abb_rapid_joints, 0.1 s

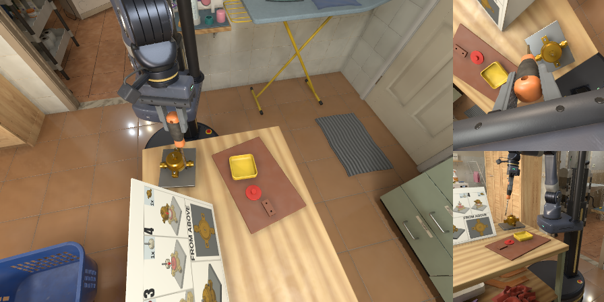R joints -30 19 71 -3 81 -144, 467 219 1122, 17 3 -99, -11 -99 -5, 31. Torso joints 462. Base. Camera 774 362 1507, -53 -3 -84, -7 100 0
MoveAbsJ [-29.7,18.9,70.8,-3.0,81.0,-143.7], vmax, fine, tool0;
g_MoveTo 31.5;
Set_torso [461.9];
Set_base [0.0,0.0,0.0];

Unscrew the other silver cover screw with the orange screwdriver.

MoveAbsJ [-37.3,19.1,73.0,-6.3,73.1,-141.9], vmax, fine, tool0;
g_MoveTo 28.0;
